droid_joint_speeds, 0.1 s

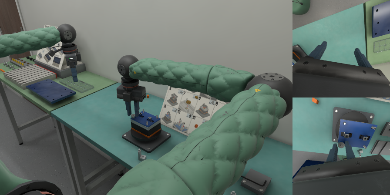R joints 93 21 -93 102 -89 87 75, 716 86 975, 0 0 -100, 11 -99 0, 24. L joints 104 63 -98 98 96 -93 -10, 785 459 1063, 0 0 -100, 71 71 0, 88. Torso joints 638. Camera 6 -388 1487, 77 44 -46, 47 -88 -5

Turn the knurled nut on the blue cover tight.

[-0.03, -0.01, 0.03, -0.01, -0.02, 0.04, -2.09, 0.78, 0.00, 0.00, 0.00, 0.00, 0.00, 0.00, 0.00, 0.20, 0.000]
